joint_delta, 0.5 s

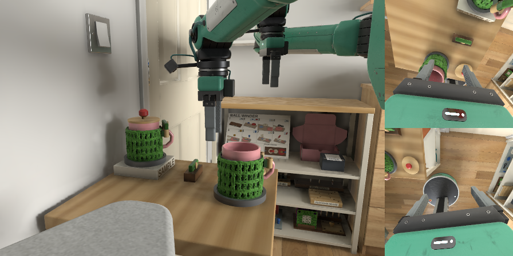R joints 92 51 -77 133 101 -100 83, 403 -190 1022, -1 -1 -100, 0 -100 1, 110. L joints 99 24 -104 98 98 -79 62, 573 55 927, -1 1 -100, -17 -99 0, 74. Torso joints 591. Camera 588 692 1070, 5 -98 -21, -100 -5 -1

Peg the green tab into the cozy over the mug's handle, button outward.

R500500501501501500501500 L435413493363468530422500
